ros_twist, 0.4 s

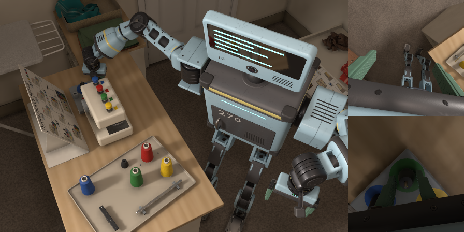R 20 -800 57, -18 -9 -98, -45 89 0, 39. L 388 254 406, 1 -1 -100, 7 -100 1, 110. Base. Camera 961 176 1430, -54 -30 -79, -50 87 1

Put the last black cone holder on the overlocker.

right_twist: {linear: {x: 0.000, y: 0.001, z: 0.055}, angular: {x: 0.00, y: 0.00, z: 0.00}}
right_gripper: {position: 0.039}
left_twist: {linear: {x: 0.000, y: 0.000, z: 0.000}, angular: {x: 0.00, y: 0.00, z: 0.00}}
left_gripper: {position: 0.110}
cmd_vel: {linear: {x: 0.000, y: 0.000}, angular: {z: 0.000}}
